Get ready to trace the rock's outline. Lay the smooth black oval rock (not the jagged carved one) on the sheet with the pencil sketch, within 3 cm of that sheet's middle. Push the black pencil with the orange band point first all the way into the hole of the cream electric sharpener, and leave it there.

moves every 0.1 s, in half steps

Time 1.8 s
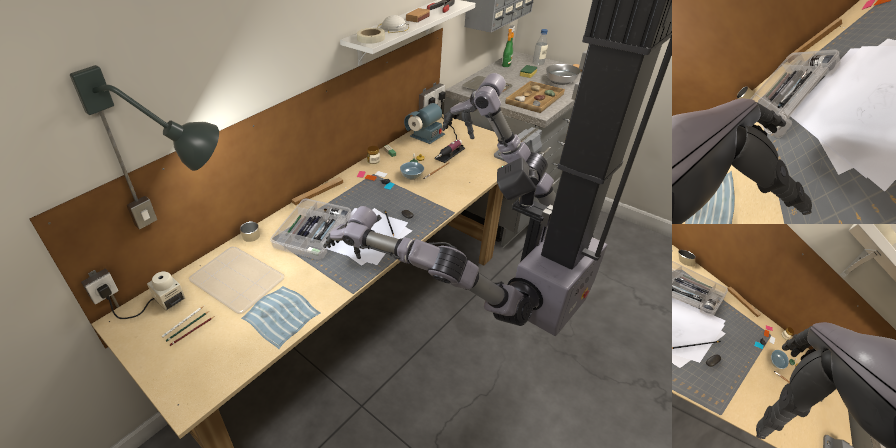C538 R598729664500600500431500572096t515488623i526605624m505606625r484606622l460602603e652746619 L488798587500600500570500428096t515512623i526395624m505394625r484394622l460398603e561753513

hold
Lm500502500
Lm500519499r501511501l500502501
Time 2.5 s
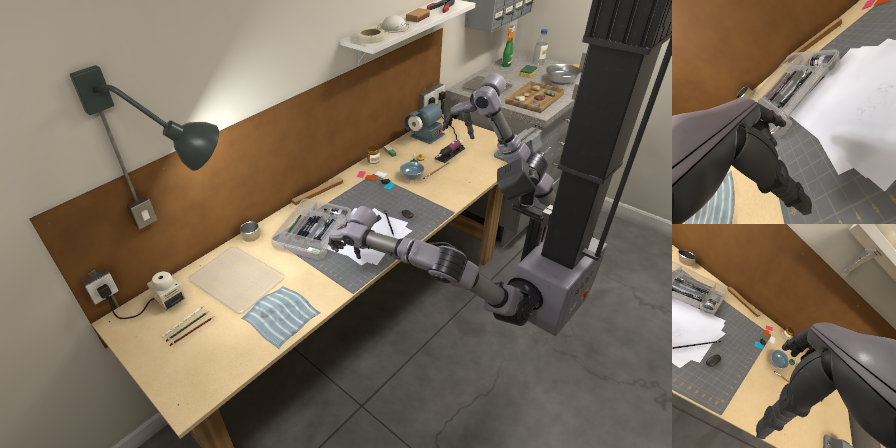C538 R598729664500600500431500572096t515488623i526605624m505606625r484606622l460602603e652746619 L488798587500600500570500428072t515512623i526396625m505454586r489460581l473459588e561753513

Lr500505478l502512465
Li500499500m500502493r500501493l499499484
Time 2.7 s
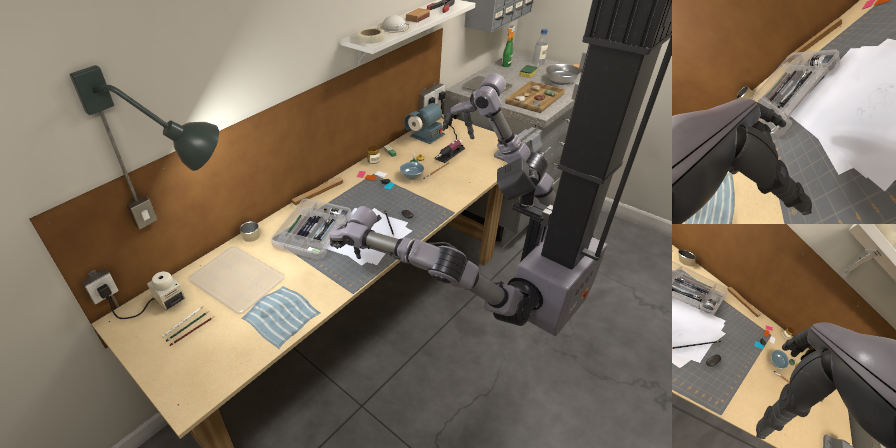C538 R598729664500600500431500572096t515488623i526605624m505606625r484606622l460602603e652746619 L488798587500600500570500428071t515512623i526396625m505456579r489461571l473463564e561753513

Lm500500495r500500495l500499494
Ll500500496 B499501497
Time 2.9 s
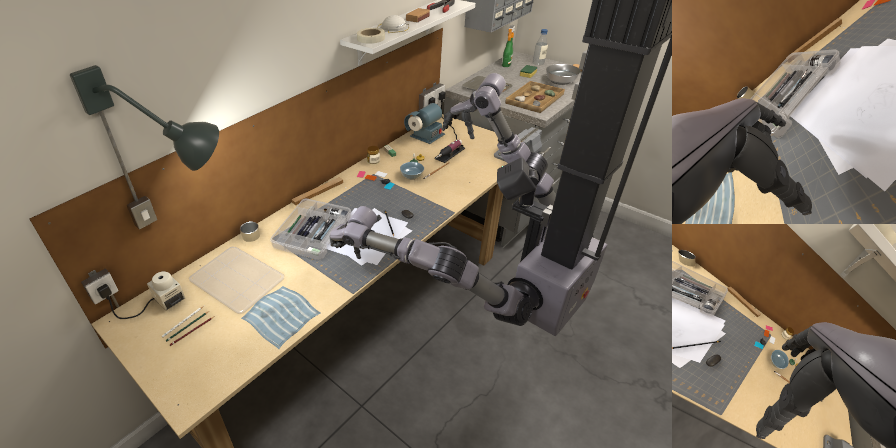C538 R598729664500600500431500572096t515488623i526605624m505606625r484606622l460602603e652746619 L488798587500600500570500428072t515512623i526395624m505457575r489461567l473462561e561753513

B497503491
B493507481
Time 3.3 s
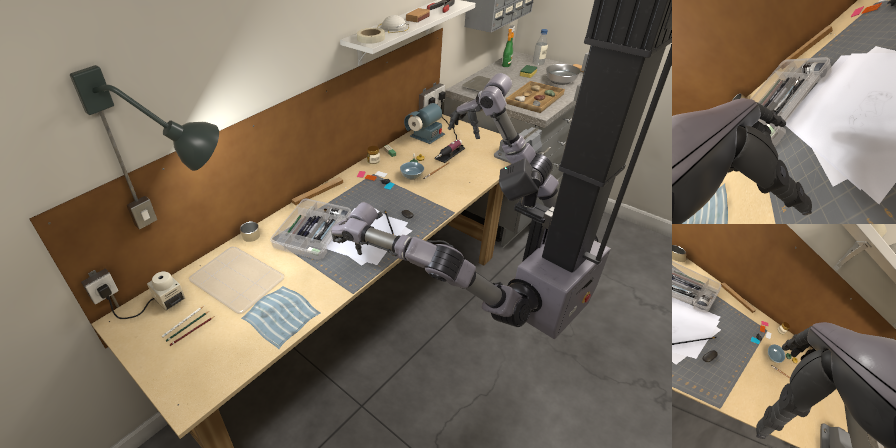C538 R605729663500600500435500576096t515488623i526605624m505606625r484606622l460602603e656746616 L490798594500600500565500424072t515512623i526395625m505456574r489460566l473463560e559753515

B484518454
B481521446
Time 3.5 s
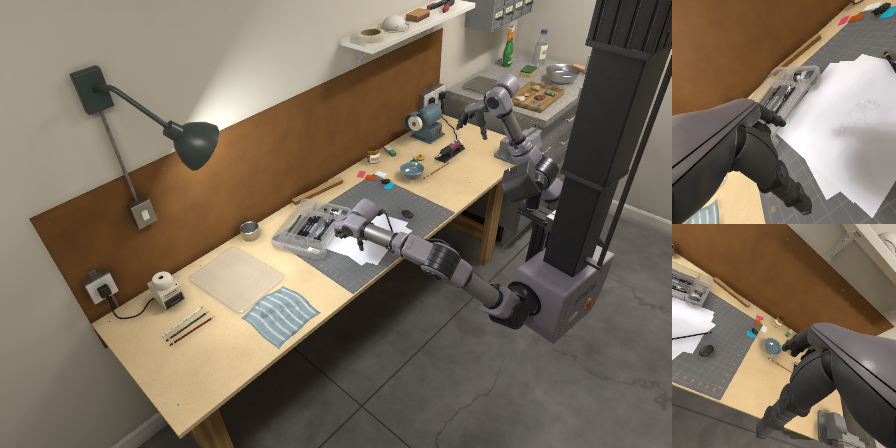C538 R612729662500600500441500581096t515488623i526605624m505606625r484606622l460602603e659746611 L493798601500600500559500419072t515512623i526395625m505456574r489460566l473463560e557753517

B478524438
B476526433
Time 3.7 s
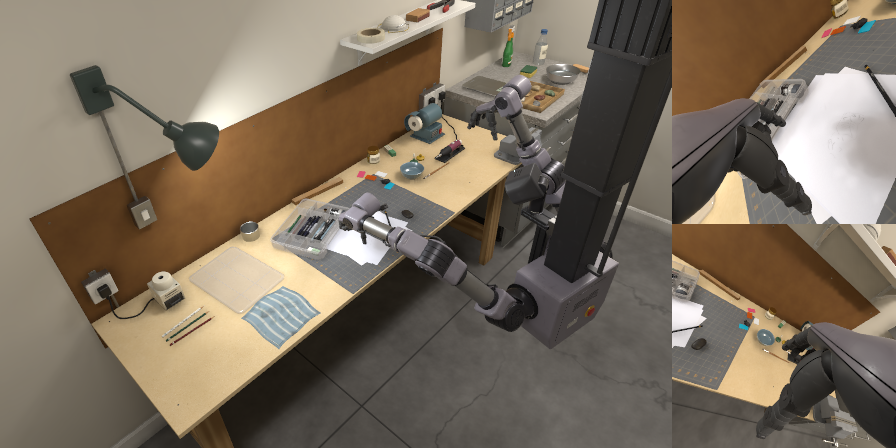C538 R619729661500600500447500585096t515488623i526605624m505606625r484606622l460602603e664746605 L496798608500600500553500416072t515512623i526395625m505456574r489460566l473463560e553752520

B474528428
B473530422
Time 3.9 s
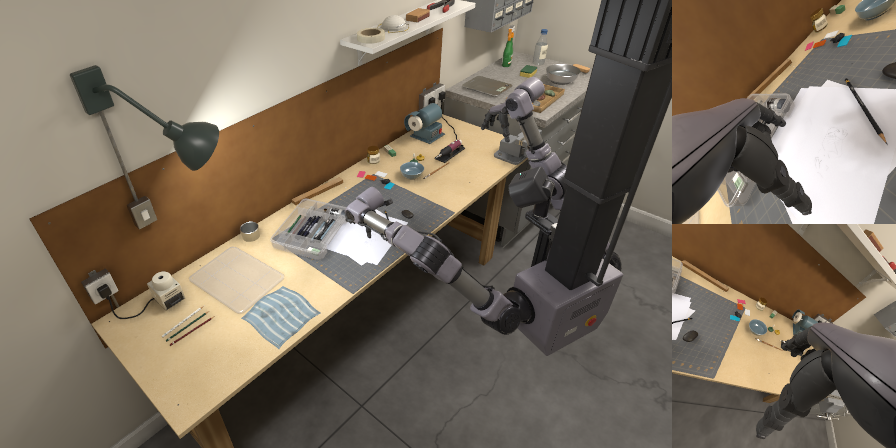C538 R633729656500600500458500591096t515488623i526605624m505606625r484606622l460602603e669746597 L504798620500600500542500409072t515512623i526395625m505456574r489460566l473463560e550752525

B472532419
B471533417
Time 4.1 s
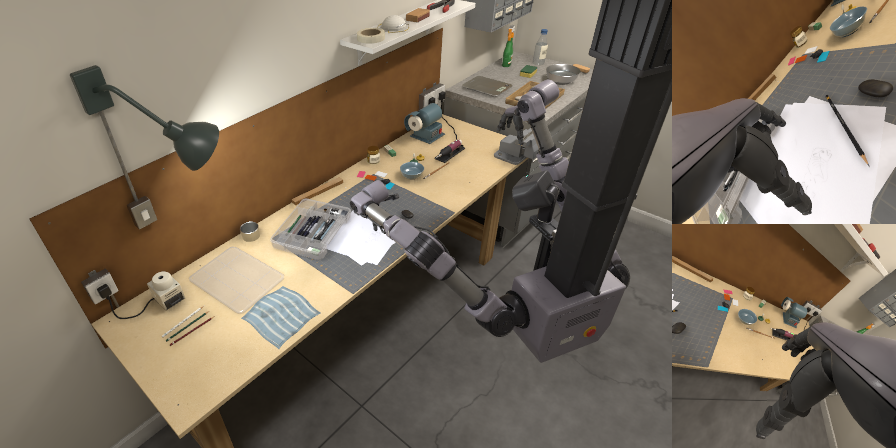C538 R645729650500600500469500595096t515488623i526605624m505606625r484606622l460602603e674746588 L513798630500600500531500405072t515512623i526395625m505456574r489460566l473463560e547752530

B471533416
B471533415
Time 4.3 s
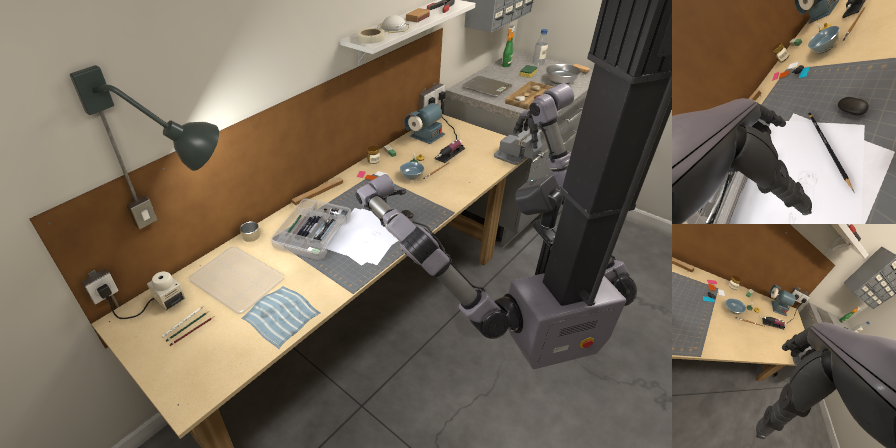C538 R657729642500600500482500598096t515488623i526605624m505606625r484606622l460602603e677746577 L523798639500600500519500402072t515512623i526395625m505456574r489460566l473463560e544752536

B472532418
B472532419
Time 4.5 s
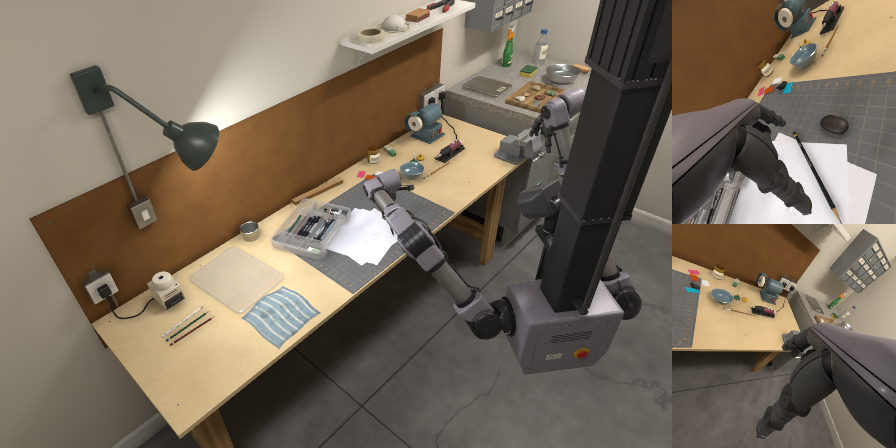C538 R667729634500600500494500600096t515488623i526605624m505606625r484606622l460602603e679746567 L534798647500600500506500400072t515512623i526395625m505456574r489460566l473463560e542752542

B474530424
B475528428
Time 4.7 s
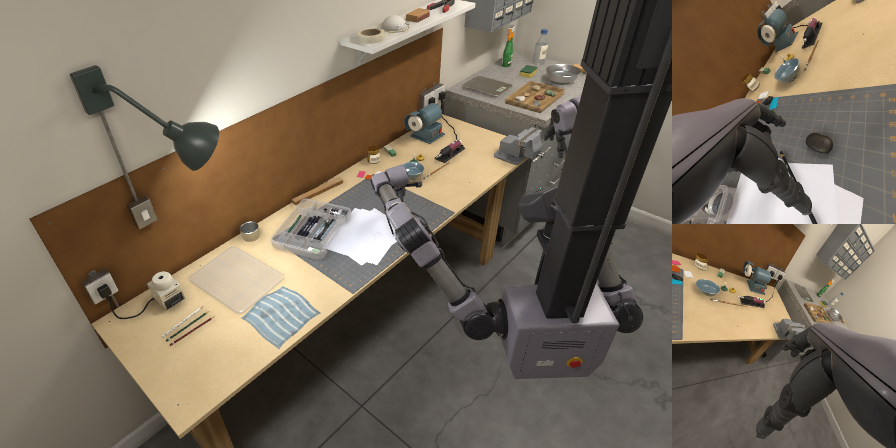C538 R675729625500600500505500600096t515488623i526605624m505606625r484606622l460602603e680746557 L544798653500600500495500400072t515512623i526395625m505456574r489460566l473463560e541752547

B477526433
B479523441
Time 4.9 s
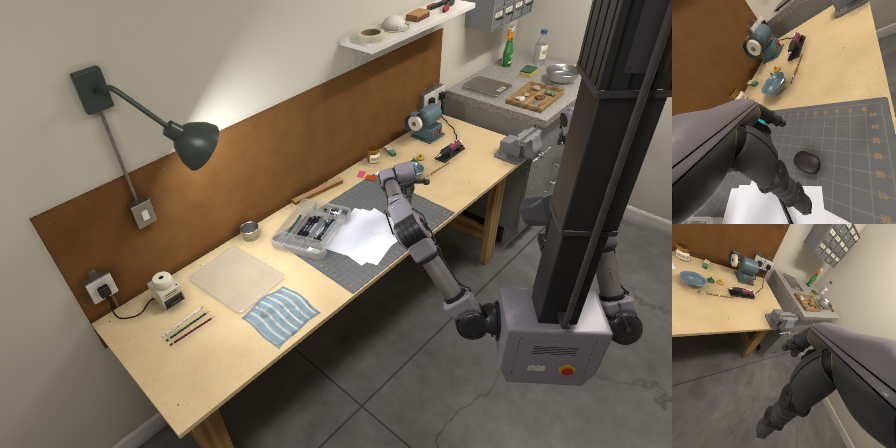C538 R681729617500600500514500599096t515488623i526605624m505606625r484606622l460602603e680746548 L554798657500600500486500401072t515512623i526395625m505456574r489460566l473463560e540752553

B482520448
B484516456
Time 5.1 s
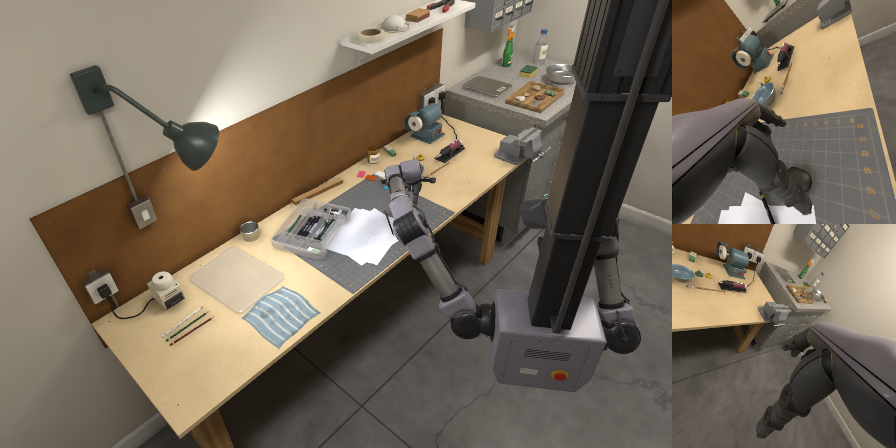C538 R686729610500600500522500598096t515488623i526605624m505606625r484606622l460602603e679746541 L561798660500600500479500402072t515512623i526395625m505456574r489460566l473463560e540752557

B487513464
B490510474
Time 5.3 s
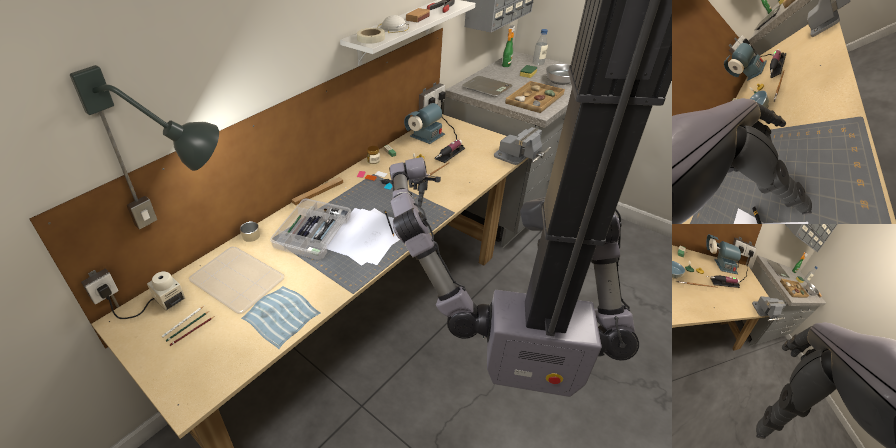C538 R688729605500600500526500596096t515488623i526605624m505606625r484606622l460602603e678746536 L567798661500600500474500404072t515512623i526395625m505456574r489460566l473463560e540752560

B494506484
B497503492
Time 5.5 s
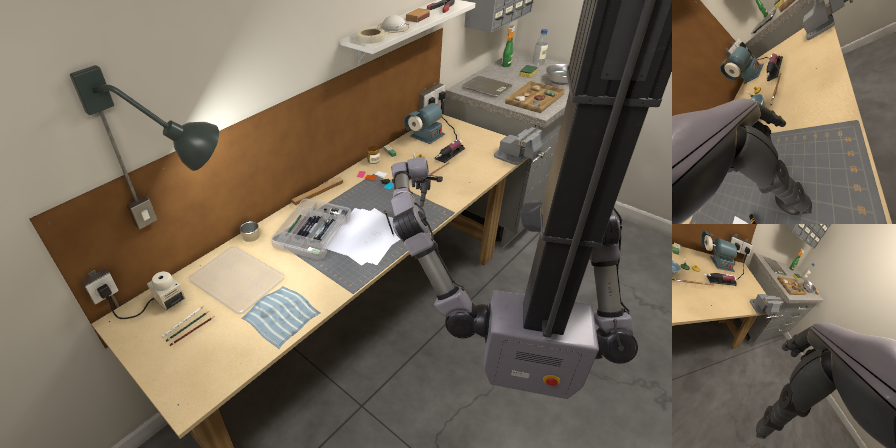C538 R689729603500600500528500596096t515488623i526605624m505606625r484606622l460602603e677746534 L569798661500600500472500404072t515512623i526395625m505456574r489460566l473463560e540753561

hold
hold
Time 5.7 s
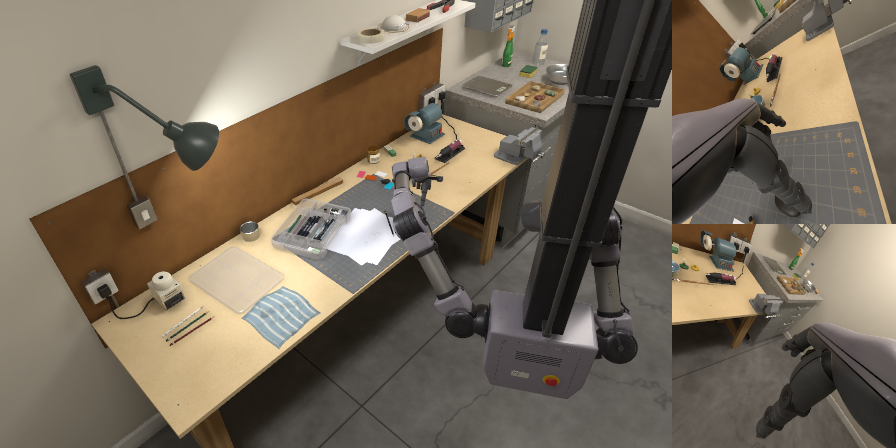C538 R689729603500600500528500596096t515488623i526605624m505606625r484606622l460602603e677746533 L569798662500600500472500404072t515512623i526395625m505456574r489460566l473463560e540753561

hold
hold
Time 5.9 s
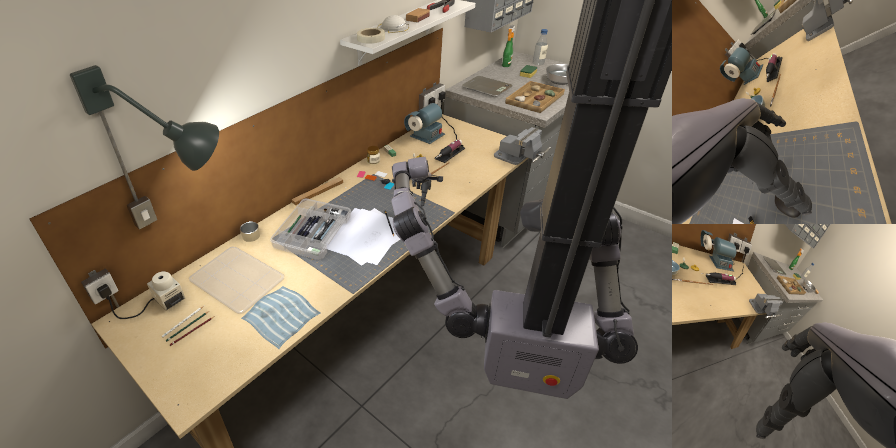C538 R689729604500600500528500596096t515488623i526605624m505606625r484606622l460602603e677746534 L569798662500600500472500404072t515512623i526395625m505456574r489460566l473463560e540753561

L494502500500504500500t500499500i500502500
L489504501500510500500t500496501i499505501
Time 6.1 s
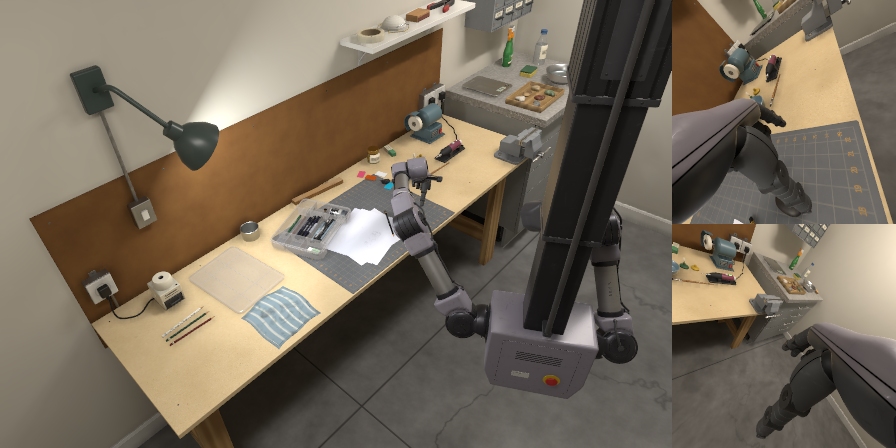C538 R689729603500600500528500596096t515488623i526605624m505606625r484606622l460602603e677746534 L569798662500600500471500404071t515512623i526396625m505456574r489460566l473463560e540753561

L479510500500518500500t500492501i499507501
L469512500500524500500t500490501i499509501
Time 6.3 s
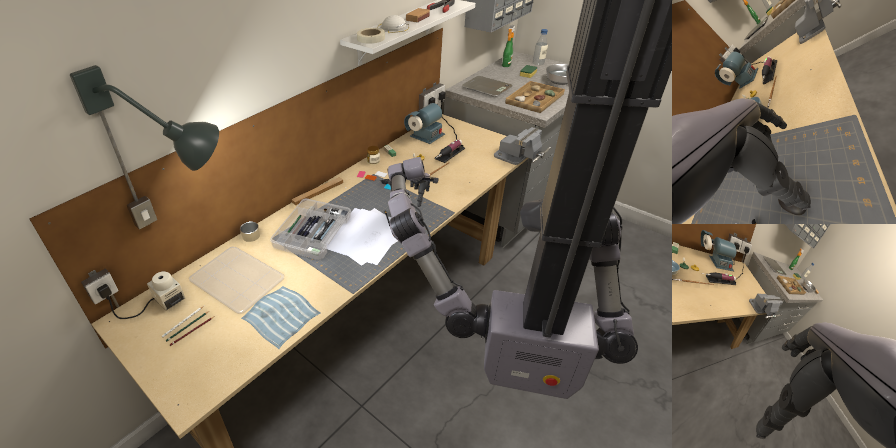C538 R689729604500600500528500596096t515488623i526605624m505606625r484606622l460602603e677746534 L566799662500600500463500407063t515506624i525401626m505456574r489460566l473463560e538754561

L460516500500530500500t500489500i499510500
L456518499500536500500t500490497i499511496
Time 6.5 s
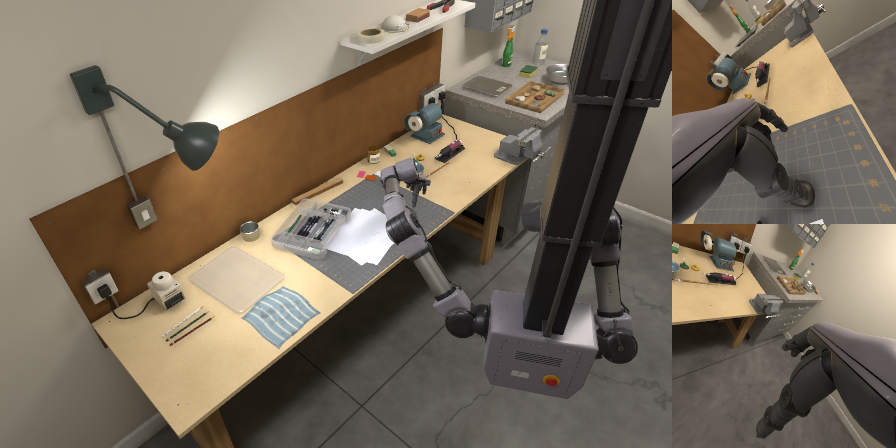C538 R689729603500600500528500596096t515488623i526605624m505606625r484606622l460602603e677746534 L562800662500600500455500411055t515501624i525406626m505456574r489460566l473463560e535757562

L455520501500538500500t500489491i499511491
L456520499500538500500t500489487i499510487
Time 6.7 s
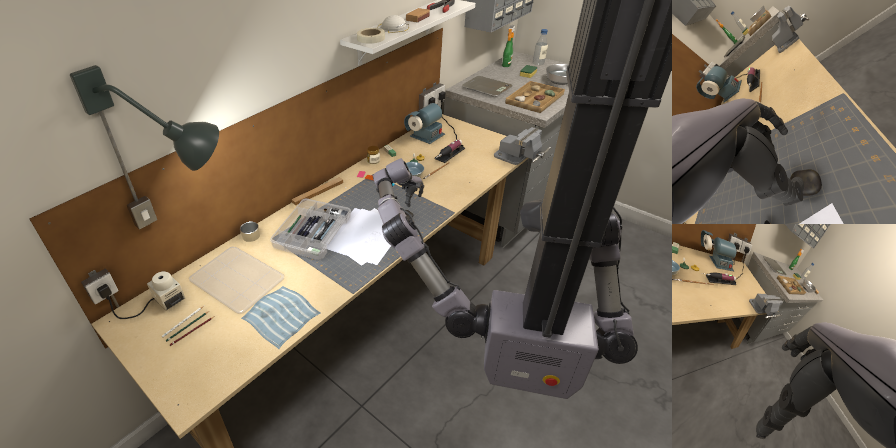C538 R689729603500600500528500596096t515488623i526605624m505606625r484606622l460602603e677746534 L558802661500600500443500418044t515494621i524415622m505456574r489460566l473463560e532761564

L459518499500534500500t500491490i500507493
L466514500500528500500t500491499i499508499m500500498r500500498l500500499
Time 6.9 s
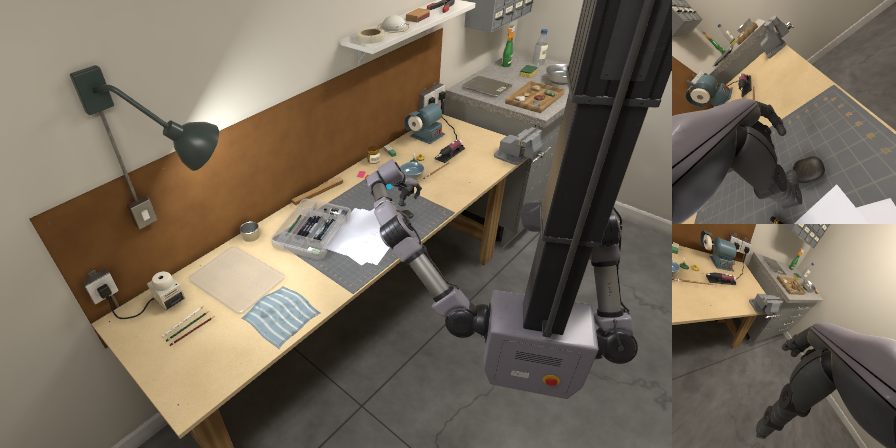C538 R689729603500600500528500596096t515488623i526605624m505606625r484606622l460602603e677746534 L552805661500600500431500427033t515486612i524421614m505456574r489460566l473463560e531764566

L476510500500520500500t500500499i500500499m500501500r500500499l500499500
L483508501500514500500t500499498i500501498m500500501
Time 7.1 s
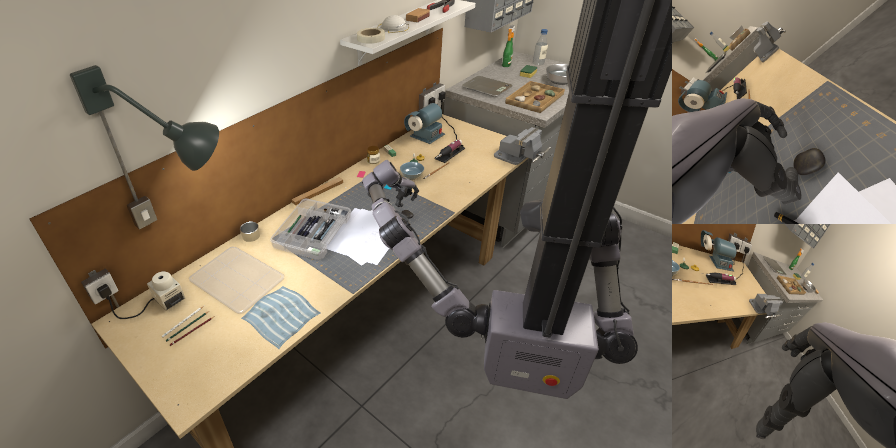C538 R689729603500600500528500596096t515488623i526605624m505606625r484606622l460602603e677746534 L550806661501600500426501432030t515484613i524423614m505457574r489460565l473462559e530766568

Lt501489496i500510496m500500499r500500499l500500499
L497502500t502476493i498522492m500500497r500500497l500500497
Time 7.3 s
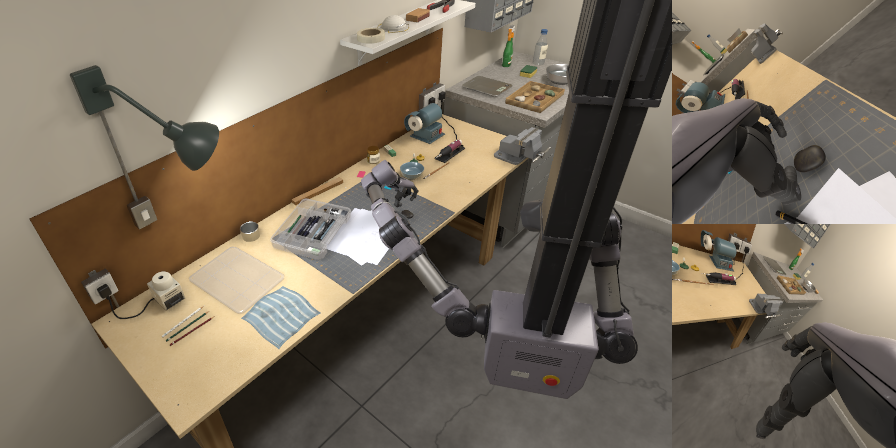C538 R689729603500600500528500596096t515488623i526605624m505606625r484606622l460602603e677746534 L549806661501600500425501434022t516479611i523428612m505456573r489460565l473462559e530767568

Lt500502497i500498497m500500501r500500501l500501500
Lt500507499i501493499m500500502
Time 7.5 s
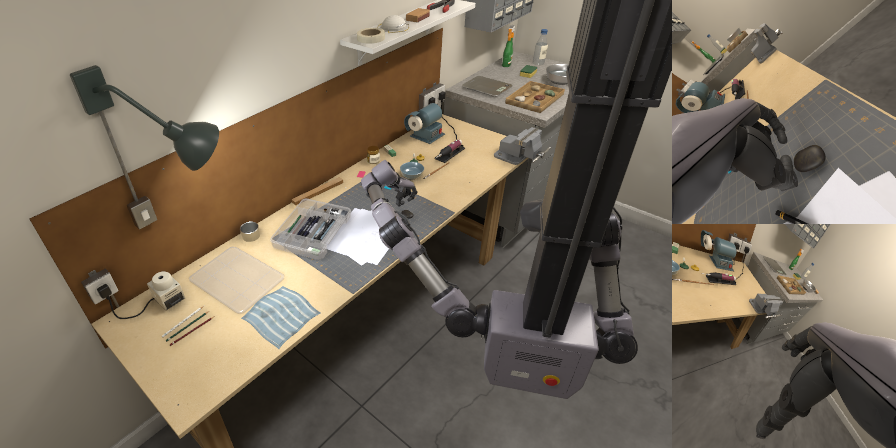C538 R689729603500600500528500596096t515488623i526605624m505606625r484606622l460602603e677746534 L549806661501600500425500434014t516474608i523433609m505457573r489460564l473463558e530767568

Lt499515500i501485501l500500502
Lt499507500
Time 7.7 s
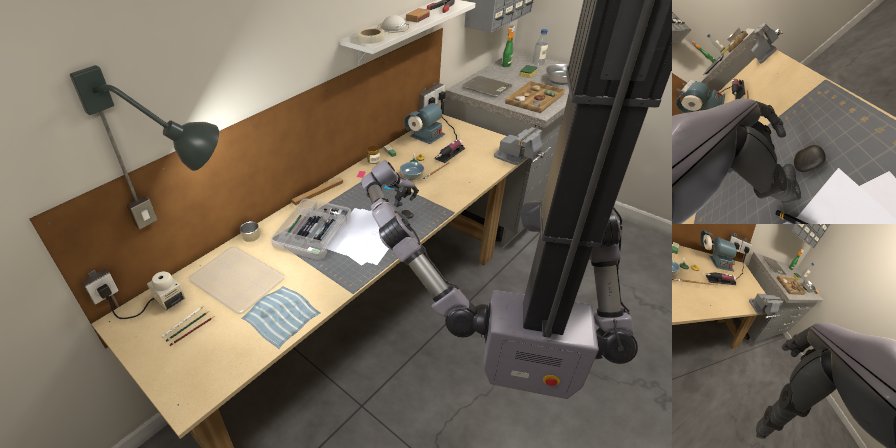C538 R689729603500600500528500596096t515488623i526605624m505606625r484606622l460602603e677746534 L549806661500600500425500433027t516482608i524424610m505457575r489460566l473463559e530767568

hold
Lt500501500i500501500
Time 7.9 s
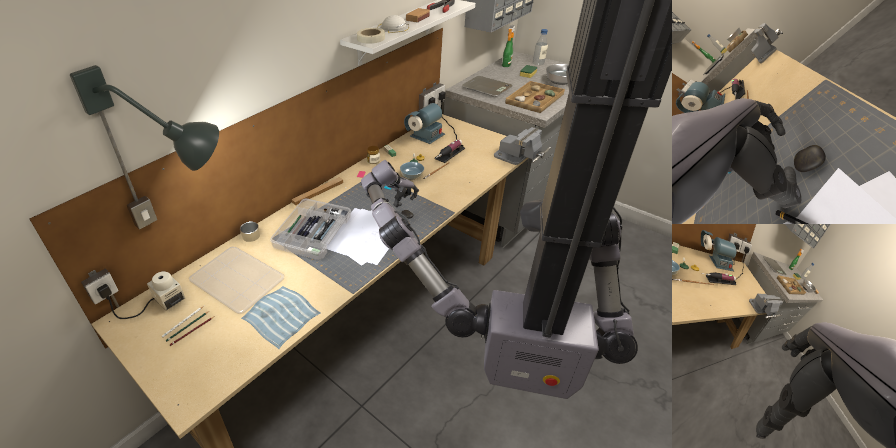C538 R689729603500600500528500596096t515488623i526605624m505606625r484606622l460602603e677746534 L549806661500600500425500433030t515484608i524422610m505457575r489460566l473462559e530767568

L501506498i500501500
L504512498499502502500
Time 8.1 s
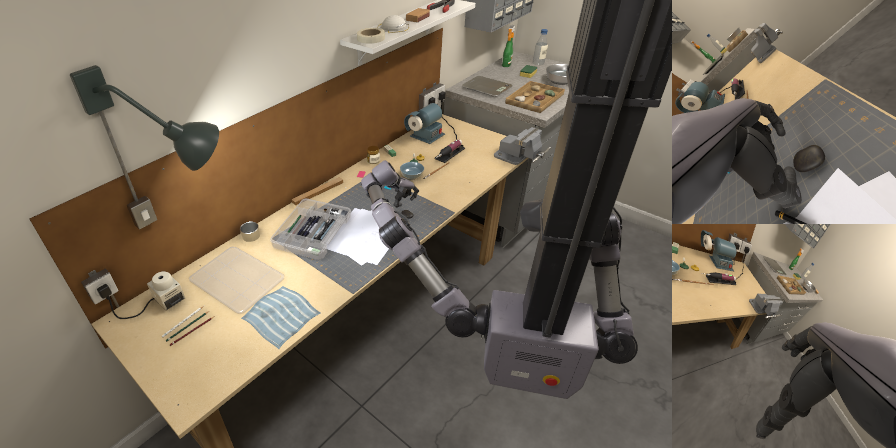C538 R689729603500600500528500596096t515488623i526605624m505606625r484606622l460602603e677746534 L549807661500600500425500434029t516484608i524424610m505457575r489460566l473462559e530767568

L505524497
L507536495500502500500
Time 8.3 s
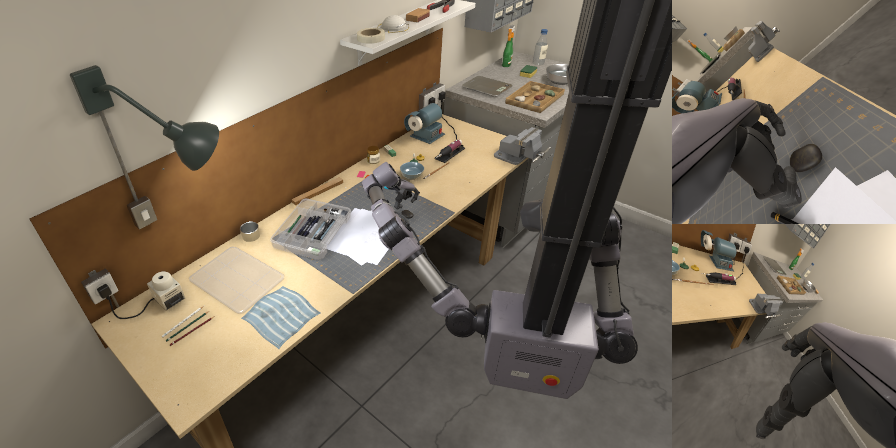C538 R689729603500600500528500596096t515488623i526605624m505606625r484606622l460602603e677746534 L550809661500600500425499434029t516484608i524424610m505456575r489460566l473462559e530767568

L505544494500502500500
L505546494
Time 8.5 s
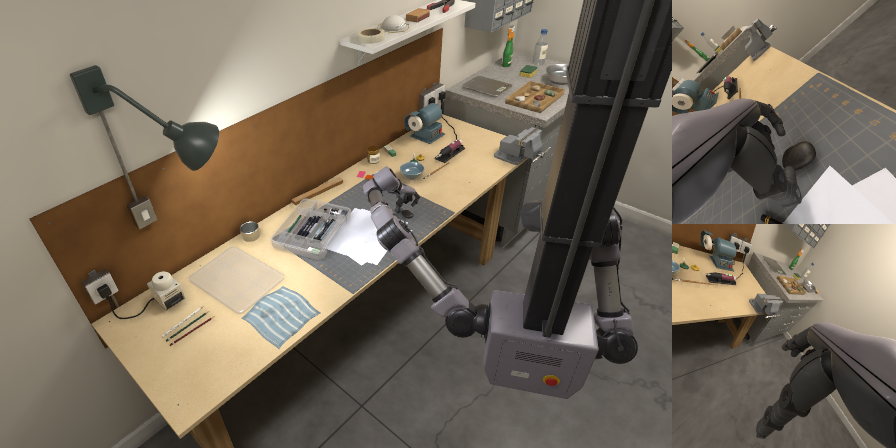C538 R689729603500600500528500596096t515488623i526605624m505606625r484606622l460602603e677746534 L551814660500600500424499435029t516484608i524424610m505456575r489460566l473462559e528768567

L504538498500502500500
L503530500
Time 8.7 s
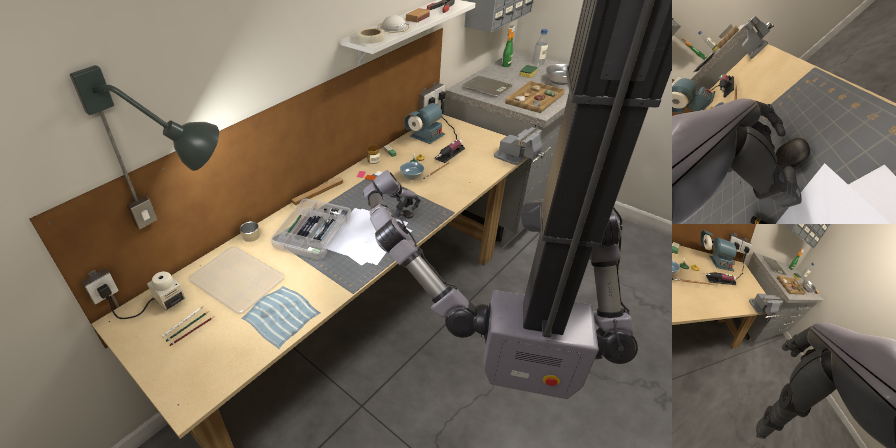C538 R689729603500600500528500596096t515488623i526605624m505606625r484606622l460602603e677746534 L551818660500600500424500435029t516484608i524424610m505456575r489460566l473462559e527769567

L500518500
L500510500
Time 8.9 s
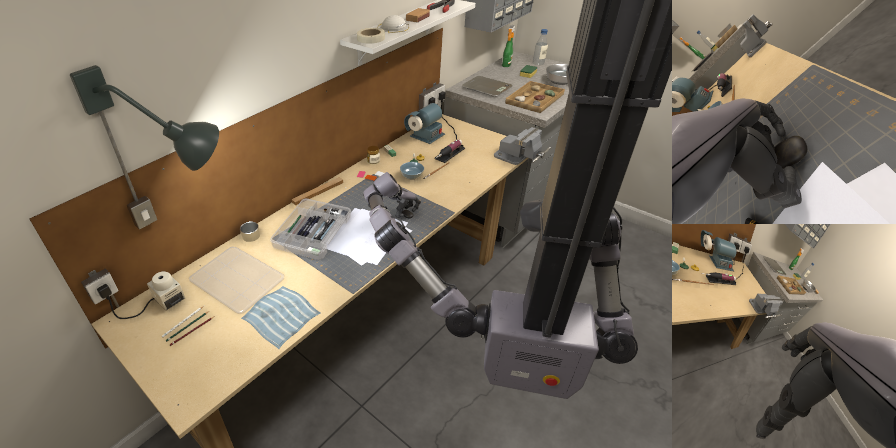C538 R689729603500600500528500596096t515488623i526605624m505606625r484606622l460602603e677746534 L551820660500600500424500435029t516484608i524424610m505456575r489460566l473462559e526770567

L500504500
hold
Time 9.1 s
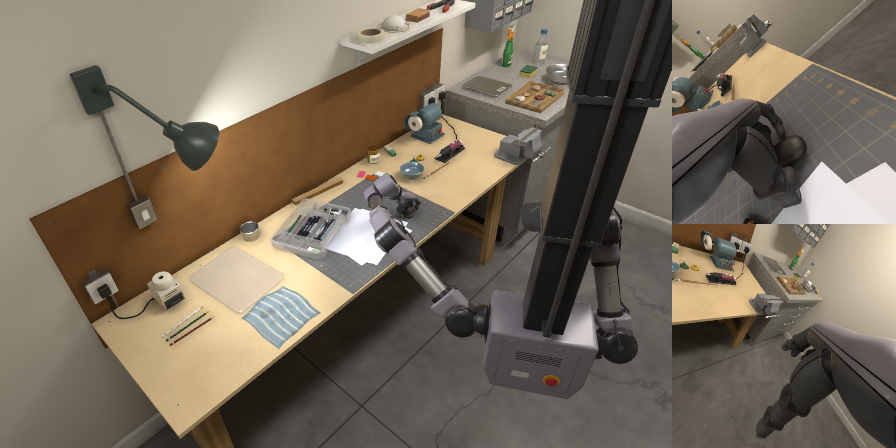C538 R689729603500600500528500596096t515488623i526605624m505606625r484606622l460602603e677746534 L551820660500600500424500435029t516484608i524424610m505456575r489460566l473462559e526770567

Li500501500
Lt500496500i500504500
Lt500493500i499508500
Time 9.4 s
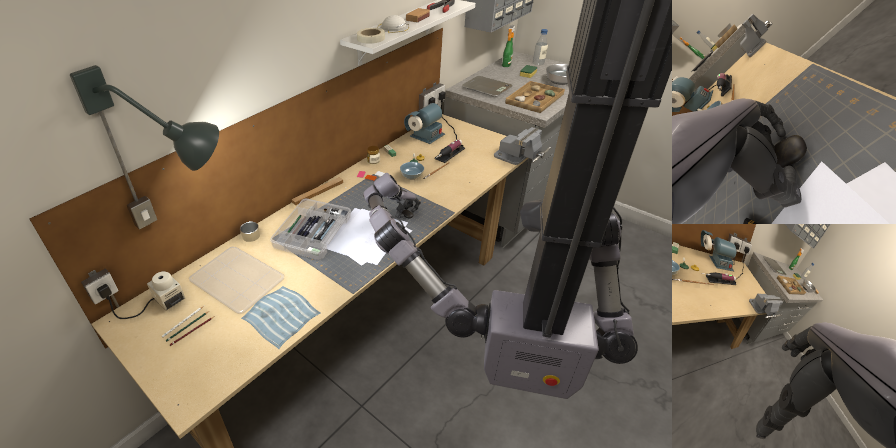C538 R689729603500600500528500596096t515488623i526605624m505606625r484606622l460602603e677746534 L551820660500600500424500435026t516482608i523426610m505456575r489460566l473462559e526770567

Lt500490500i499510500
Lt500489500i499511500
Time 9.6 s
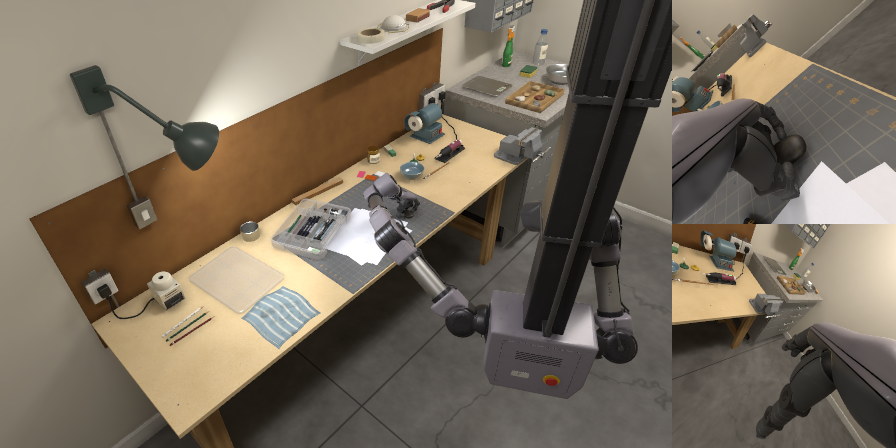C538 R689729603500600500528500596096t515488623i526605624m505606625r484606622l460602603e677746534 L551820660500600500424500435019t515477609i523431610m505456575r489460566l473462559e526770567

Lt500494500i500501500
Lt501500499i500503498m500500499r500500499l500500499
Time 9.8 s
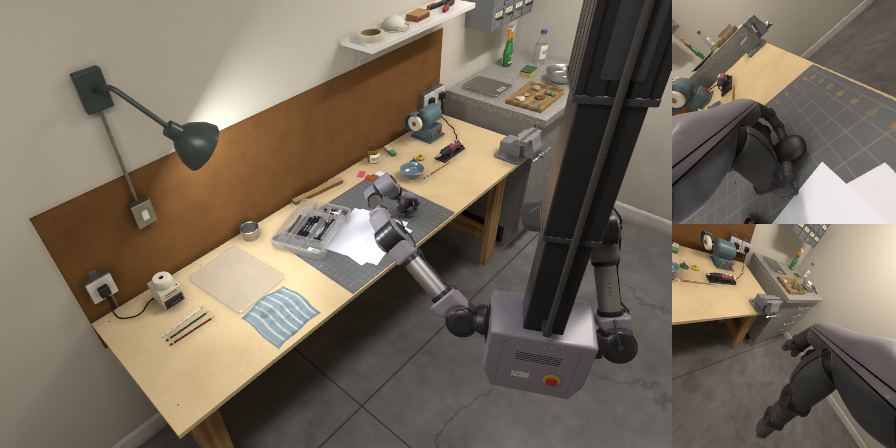C538 R689729604500600500528500596096t515488623i526605624m505606625r484606622l460602603e677746534 L551820660500600500424500435018t515476609i523431611m505456575r489460566l473462559e526770567

Lt501497498i499506496m500500497r500500497l500500497
Lt501494497i499510495
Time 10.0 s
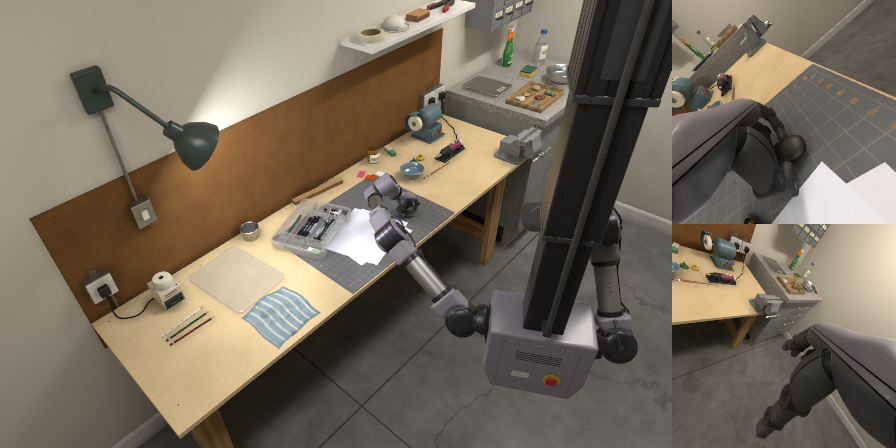C538 R689729603500600500528500596096t515488623i526605624m505606625r484606622l460602603e677746534 L551820660500600500424500435018t515477608i523433609m505456573r489460564l473462558e526770567

L500494500m500500497r500500497
L500484500t501490497i499510497m500500497r500500497l500500498
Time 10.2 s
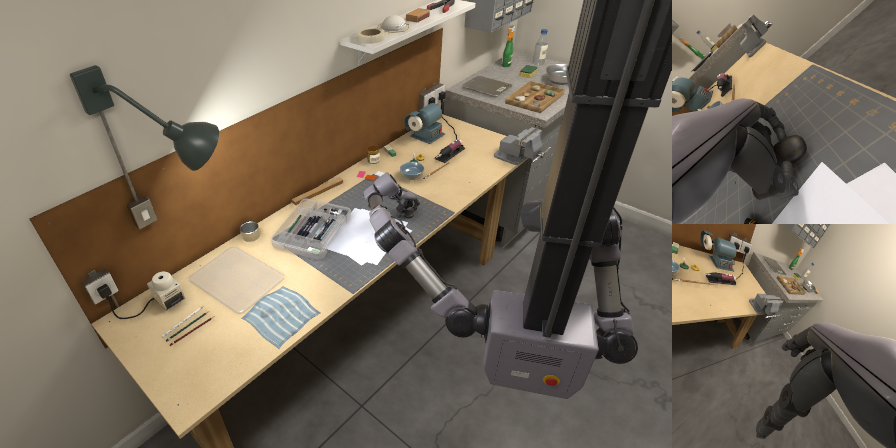C538 R689729603500600500528500596096t515488623i526605624m505606625r484606622l460602603e677746534 L551819660500600499424499435017t515477608i523433609m505456571r489460563l473462557e526770567

L500472500m500500497l500500498
L500464500m500500497r500500497l500500498
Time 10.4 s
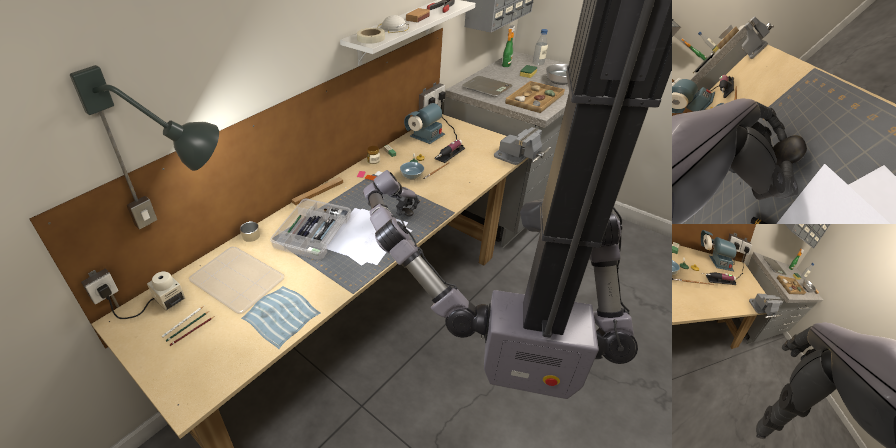C538 R689729603500600500528500596096t515488623i526605624m505606625r484606622l460602603e677746534 L551816660500600500424500435017t515476608i523433610m505456569r489460561l473462555e527769567

L500466500m500500497r500499497l500500498
L500474500
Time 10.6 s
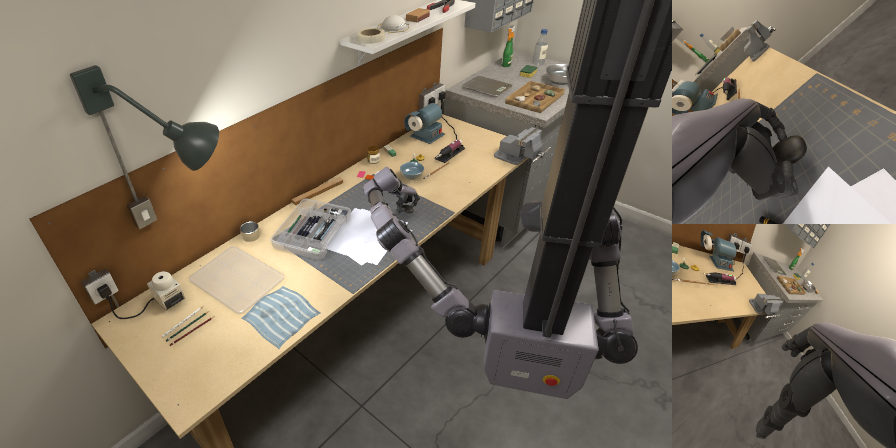C538 R689729603500600500528500596096t515488623i526605624m505606625r484606622l460602603e677746534 L551813660500600500424500435017t515476608i523433610m505456567r489460559l473462554e528768567

L500486500i499511495m500500497r500499497l500499498
hold
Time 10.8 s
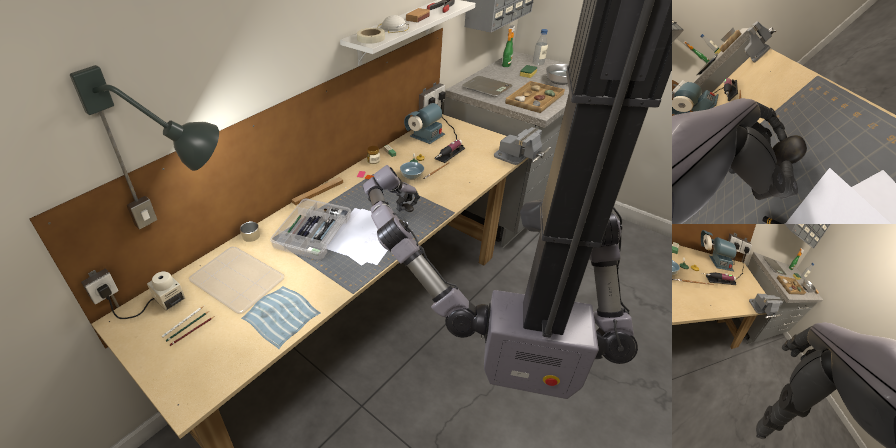C538 R689729603500600500528500596096t515488623i526605624m505606625r484606622l460602603e677746534 L551812660500600500424500435017t515476608i523433610m505456566r488459557l473462553e528768567

Lm500500497r500499498l500499498
hold
L500498500
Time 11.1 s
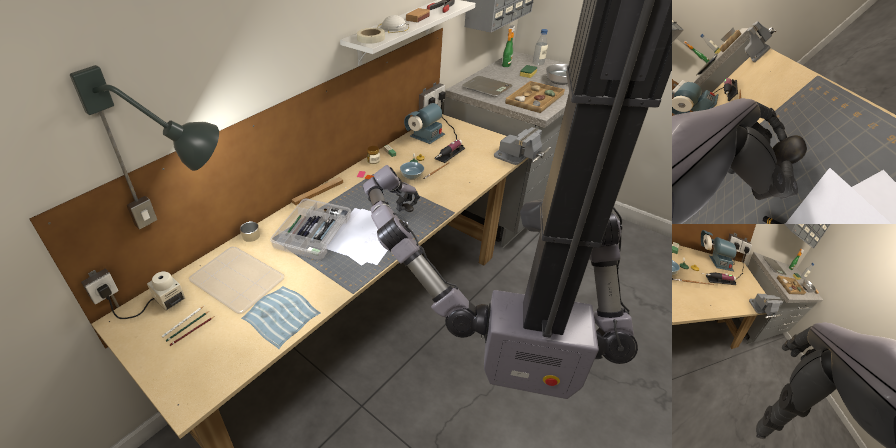C538 R689729603500600500528500596096t515488623i526605624m505606625r484606622l460602603e677746534 L551812660500600500424500435017t515476608i523433610m505456564r488458556l473461552e528768567

L491496495m500499499r500499500l500499499
L481492489500502500500
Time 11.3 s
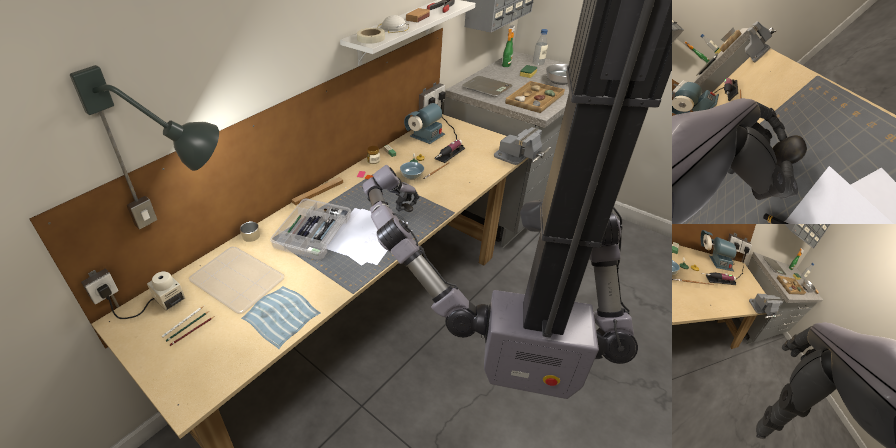C538 R689729603500600500528500596096t515488623i526605624m505606625r484606622l460602603e677746534 L550811659500600500424500435017t515476608i523433610m505456563r488458556l472461551e528768567

L463490476500504500500
L443488462500506500500
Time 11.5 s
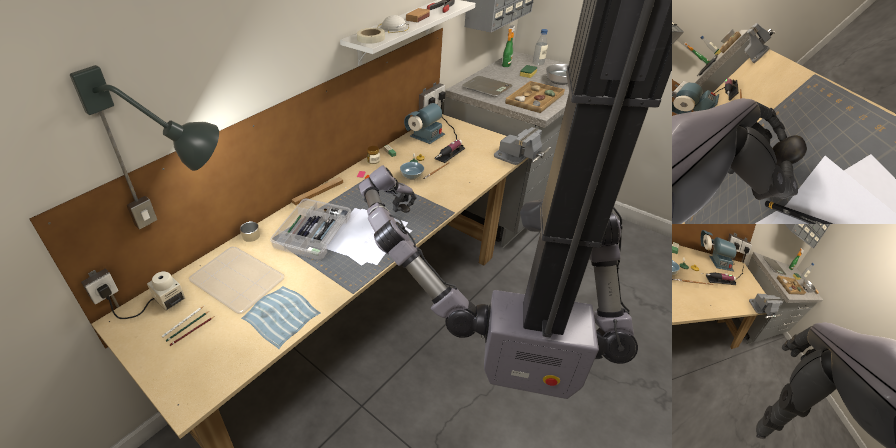C538 R689729604500600500528500596096t515488623i526605624m505606625r484606622l460602603e677746534 L546810657500600500423500437017t515476608i523433610m505455563r488457556l472460551e526768565

L422492449500510500500
L410496442500512500500
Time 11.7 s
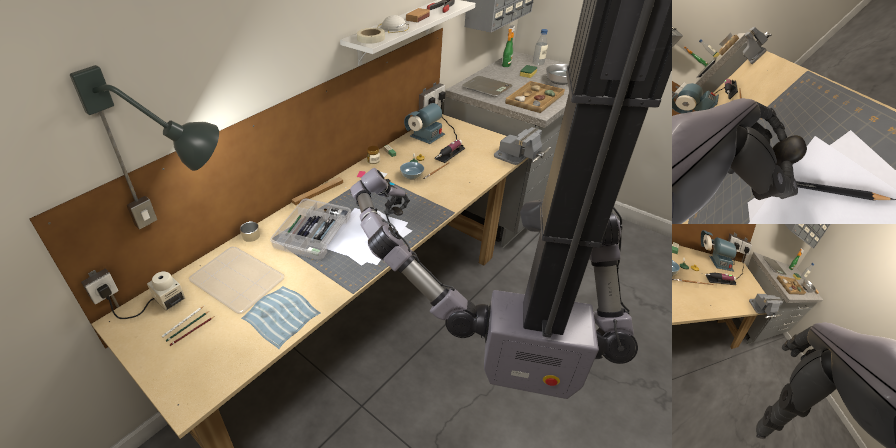C538 R689729603500600500528500596096t515488623i526605624m505606625r484606622l460602603e677746533 L537809651500600500420500440017t515476608i523433610m505455563r488457556l472460551e520770561

L405500439500512500500
L406502441499512502500
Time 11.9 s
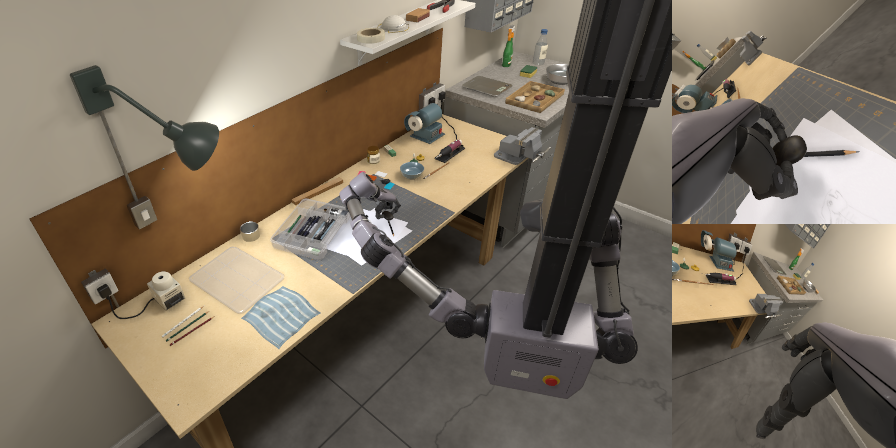C538 R689729603500600500528500596096t515488623i526605624m505606625r484606622l460602603e677746533 L527809644500600501418501443017t515476608i523433610m505455563r488457556l472460551e514774557

L412508443499512502500
L419518447499512502500
